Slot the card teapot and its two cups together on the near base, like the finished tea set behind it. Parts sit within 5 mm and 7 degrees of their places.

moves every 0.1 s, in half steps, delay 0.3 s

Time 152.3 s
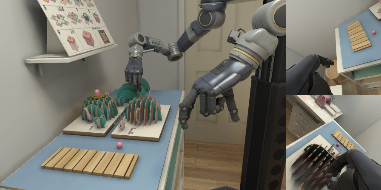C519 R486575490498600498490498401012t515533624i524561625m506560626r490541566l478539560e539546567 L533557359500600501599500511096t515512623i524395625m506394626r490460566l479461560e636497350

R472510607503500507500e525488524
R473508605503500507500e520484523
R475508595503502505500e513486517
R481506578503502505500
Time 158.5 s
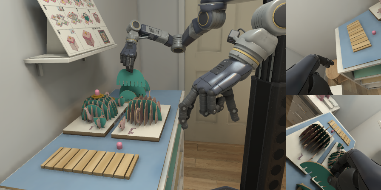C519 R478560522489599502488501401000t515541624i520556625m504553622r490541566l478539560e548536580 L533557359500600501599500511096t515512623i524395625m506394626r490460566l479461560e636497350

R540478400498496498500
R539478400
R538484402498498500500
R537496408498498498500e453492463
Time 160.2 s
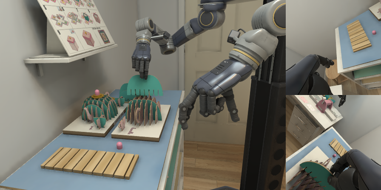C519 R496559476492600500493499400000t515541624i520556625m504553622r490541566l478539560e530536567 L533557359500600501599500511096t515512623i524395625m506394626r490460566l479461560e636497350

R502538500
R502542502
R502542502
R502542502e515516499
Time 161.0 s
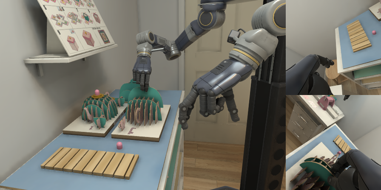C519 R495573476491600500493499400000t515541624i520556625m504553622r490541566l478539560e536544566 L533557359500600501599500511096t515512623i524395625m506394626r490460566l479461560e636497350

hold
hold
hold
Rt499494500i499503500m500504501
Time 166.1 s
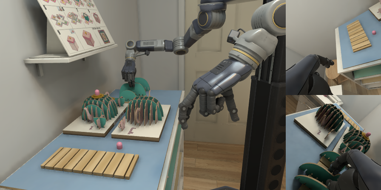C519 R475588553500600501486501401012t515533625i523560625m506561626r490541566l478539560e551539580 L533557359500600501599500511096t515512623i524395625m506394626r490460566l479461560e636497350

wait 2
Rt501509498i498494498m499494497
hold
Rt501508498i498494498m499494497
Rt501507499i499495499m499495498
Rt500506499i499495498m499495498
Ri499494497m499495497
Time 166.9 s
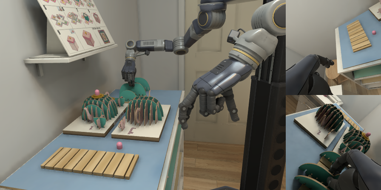C519 R475588553500600501486501401001t516539623i522556624m505555623r490541566l478539560e551539580 L533557359500600501599500511096t515512623i524395625m506394626r490460566l479461560e636497350

Rm500494497
Ri500494498m500494497
Rm501494497
hold
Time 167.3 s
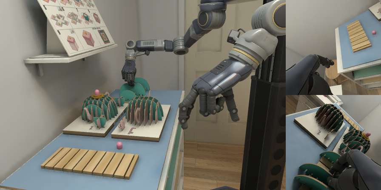C519 R475588553500600501486501401000t516540624i521554623m504553622r490541566l478539560e551539580 L533557359500600501599500511096t515512623i524395625m506394626r490460566l479461560e636497350

hold
hold
R502482498
R502464498e498482510
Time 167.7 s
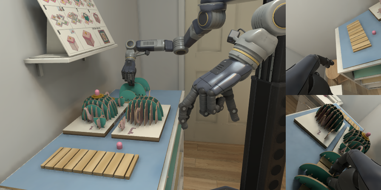C519 R475588553500600501486501401000t516539624i521553623m505552622r490541566l478539560e551539580 L533557359500600501599500511096t515512623i524395625m506394626r490460566l479461560e636497350

R502444500e497472514
R502434500e495472513
R502438500e494474511
R502454500
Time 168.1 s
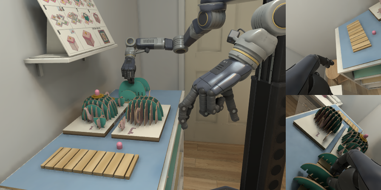C519 R475583553500600501486501401000t516539624i521553624m505551621r490541566l478539560e551538581 L533557359500600501599500511096t515512623i524395625m506394626r490460566l479461560e636497350

R502474500
hold
hold
hold
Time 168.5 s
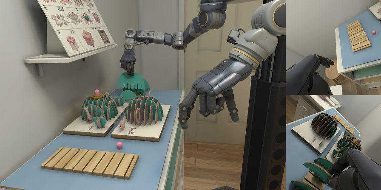C519 R475571553500600501486501401000t516538625i521553623m505551621r490541566l478539560e550532583 L533557359500600501599500511096t515512623i524395625m506394626r490460566l479461560e636497350

hold
hold
R504500501
hold
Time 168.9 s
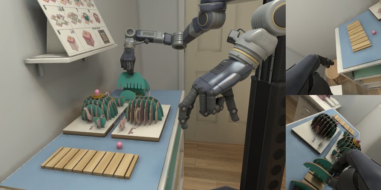C519 R475571552500600501486501401000t516538625i521553623m505551621r490541566l478539560e550532583 L533557359500600501599500511096t515512623i524395625m506394626r490460566l479461560e636497350

R502500500
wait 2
R504478493
R507458479
R513454450502500498500
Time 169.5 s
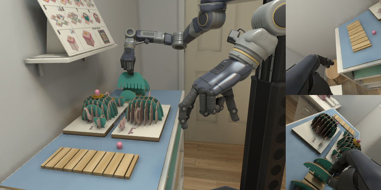C519 R475571553500600501486501401000t516538625i521553623m505551621r490541566l478539560e550532583 L533557359500600501599500511096t515512623i524395625m506394626r490460566l479461560e636497350

R520462420505500497500e490490500
R524472403507498497500e484492497
R525480397507498497500e478500489
R525484397505498497500e472498486
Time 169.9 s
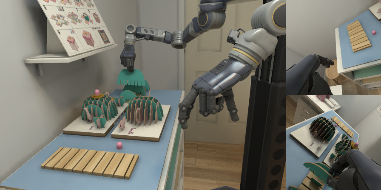C519 R477565547501600501486501401000t516538625i521553623m505551621r490541566l478539560e549531584 L533557359500600501599500511096t515512623i524395625m506394626r490460566l479461560e636497350

R525486397505498497500e467494484
R525486397505500497500e458492478
R525484397505500497500e451490473
R525484397505498497500e444484467
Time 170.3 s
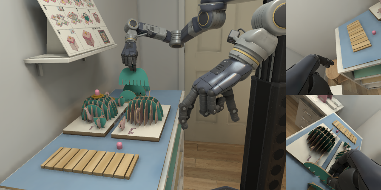C519 R482560525503600507488507401000t516538625i521553623m505551621r490541566l478539560e545529582 L533557359500600501599500511096t515512623i524395625m506394626r490460566l479461560e636497350

R525486397504498499500e441482460
R525486397504498499500e439478454
R525484397505500497500
R524488401505500497500
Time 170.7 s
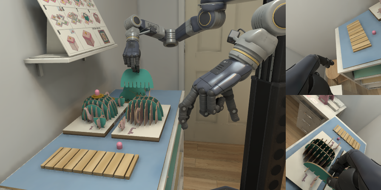C519 R487557502505599511489511401000t516538625i521553623m505551621r490541566l478539560e534527576 L533557359500600501599500511096t515512623i524395625m506394626r490460566l479461560e636497350

R522496409504498499500
R516514436502498498500e467496454
R509526467e487504477
R506520489
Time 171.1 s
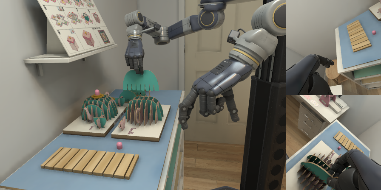C519 R492554480507599515490516402000t516538625i521553623m505551621r490541566l478539560e520522564 L533557359500600501599500511096t515512623i524395625m506394626r490460566l479461560e636497350

hold
hold
hold
hold
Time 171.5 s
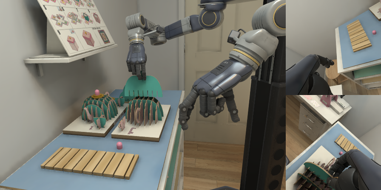C519 R494558470508598517491518402000t516538625i521553623m505551621r490541566l478539560e516522558 L533557359500600501599500511096t515512623i524395625m506394626r490460566l479461560e636497350

hold
R500498502
R499498504
hold
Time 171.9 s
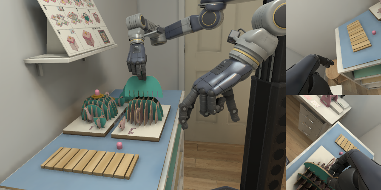C519 R494558470508598517491517402000t516538625i521553623m505551621r490541566l478539560e516522558 L533557359500600501599500511096t515512623i524395625m506394626r490460566l479461560e636497350

hold
hold
R503506503
R503512503502502498500
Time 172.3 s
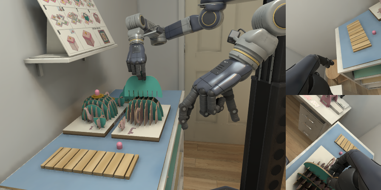C519 R494558470508598516491517402000t516538625i521553623m505551621r490541566l478539560e516522558 L533557359500600501599500511096t515512623i524395625m506394626r490460566l479461560e636497350

R502516502
R502520502
R502530502
R502538502
R502542502
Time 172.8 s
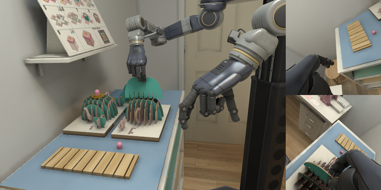C519 R494560470509598517490518402000t516538625i521553623m505551621r490541566l478539560e516523558 L533557359500600501599500511096t515512623i524395625m506394626r490460566l479461560e636497350

R502544502
R502542502e508516502
R502538502
R502530502
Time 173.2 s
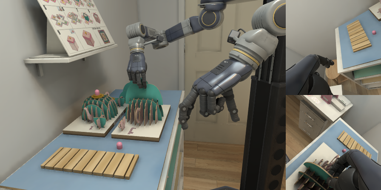C519 R494568470509598517490518402000t516538625i521553623m505551621r490541566l478539560e518528558 L533557359500600501599500511096t515512623i524395625m506394626r490460566l479461560e636497350

R504520501
R504510501
R502502502
hold
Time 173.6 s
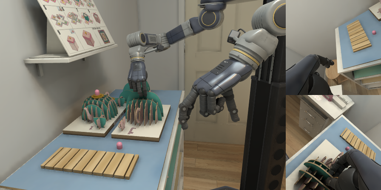C519 R494577470509598517490518402000t516538625i521553623m505551621r490541566l478539560e520531558 L533557359500600501599500511096t515512623i524395625m506394626r490460566l479461560e636497350

hold
Rt499495500i500503500m500506503
Rt500497499
Ri499503500m500506503
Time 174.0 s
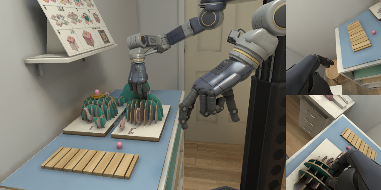C519 R494578470509598517490518402000t516538625i521553623m505551621r490541566l478539560e520532558 L533557359500600501599500511096t515512623i524395625m506394626r490460566l479461560e636497350

Rt500497499i500505501m500505502
Rt499498500i500503501m499502501
Ri501501501m499502502
Rt499500501m499501501
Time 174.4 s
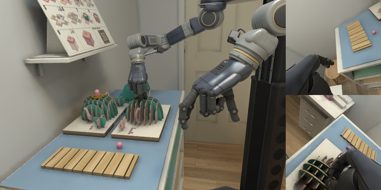C519 R494578470509598517490518402005t516536624i521556623m505556624r490541566l478539560e520532558 L533557359500600501599500511096t515512623i524395625m506394626r490460566l479461560e636497350

Ri500500501
Rm500502501
Rm501502502
Rm501503502
Rm501503502
R502498502t500499500i503501500m501505500
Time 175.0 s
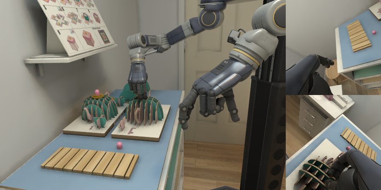C519 R494578470508598517490518402009t515534624i521559625m504557625r490541566l478539560e520532558 L533557359500600501599500511096t515512623i524395625m506394626r490460566l479461560e636497350

R502482502m502505500
R501462506m501505500
R498448526498500502500i500501500m501501500
R493448552m500499500e516478538
R489470579496500501500e535490553
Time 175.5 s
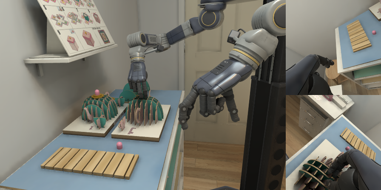C519 R494576471509598518490518402012t514533624i524560625m506561625r490541566l478539560e520532558 L533557359500600501599500511096t515512623i524395625m506394626r490460566l479461560e636497350

R485498595495500503500e555508559
R484512601493502503500e564518555
R483516603494502501500e563518547
R482516600496500501500e559516540
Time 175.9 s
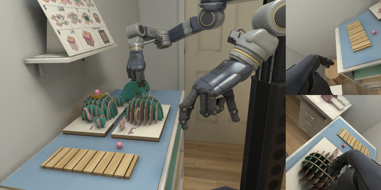C519 R492568483507599515490516402013t515533624i523561625m506561625r490541566l478539560e524528565 L533557359500600501599500511096t515512623i524395625m506394626r490460566l479461560e636497350

R482516599495500503500e554512532
R484516599495502503500e551510528
R484516601495502503500e546508523
R484516601495500503500e539506517
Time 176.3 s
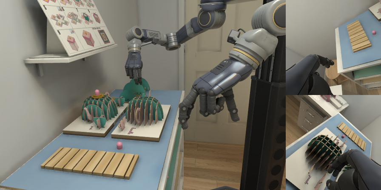C519 R487571505505599510489511401012t515533624i523561625m506561625r490541566l478539560e538532576 L533557359500600501599500511096t515512623i524395625m506394626r490460566l479461560e636497350

R484516601495500503500e532504513
R482516598495502503500e524500511
R483516597e517498508
R485514587497500503500e509496506
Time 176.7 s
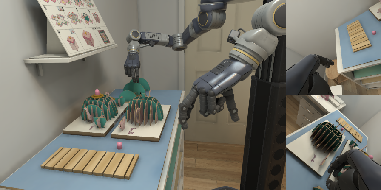C519 R483575527503600506488506401012t515533624i523561625m506561625r490541566l478539560e549534582 L533557359500600501599500511096t515512623i524395625m506394626r490460566l479461560e636497350

R489512576495500503500e503494505
R490510563
R492508554500500502500
R494506544500500502500
